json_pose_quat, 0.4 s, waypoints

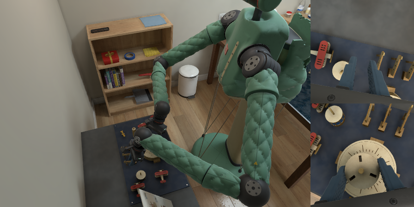R 609 333 113, 30 37 -88, 77 -64 0, 55. L 719 480 126, 37 11 -92, 29 -96 0, 22. Camera 564 1054 1136, 2 -71 -71, -100 1 -3
{"right": {"position": [0.609, 0.333, 0.113], "rotation": [0.105, -0.877, -0.412, -0.223], "gripper": 0.055}, "left": {"position": [0.719, 0.480, 0.126], "rotation": [0.027, -0.970, -0.144, -0.194], "gripper": 0.022}}

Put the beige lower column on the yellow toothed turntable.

{"right": {"position": [0.608, 0.334, 0.113], "gripper": 0.074}, "left": {"position": [0.719, 0.479, 0.127]}}
